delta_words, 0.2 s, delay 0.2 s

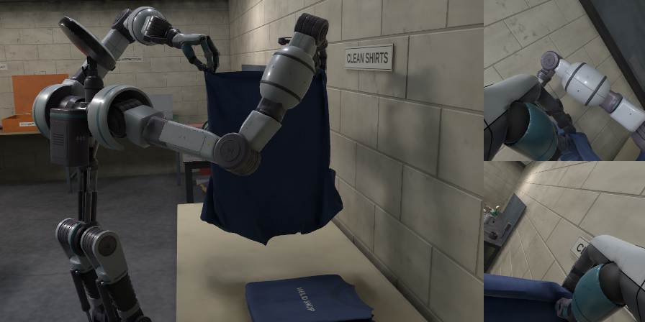R 267 52 1663, 17 87 47, 31 -50 81, 1, tips 22 48 151, 25 71 155, 6 68 154. L -113 29 1612, 44 88 -18, -81 48 33, 0, tips 23 -51 152, 34 -68 155, 6 -63 153. Base. Camera 774, -1 22 98, 100 3 0

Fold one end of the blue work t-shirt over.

R right 1 down 1 away 1 tipaway 0 close 1t504529487i504476490m501488494 L away 1 tipaway 0t502470486i495523489m501508496 B500500500
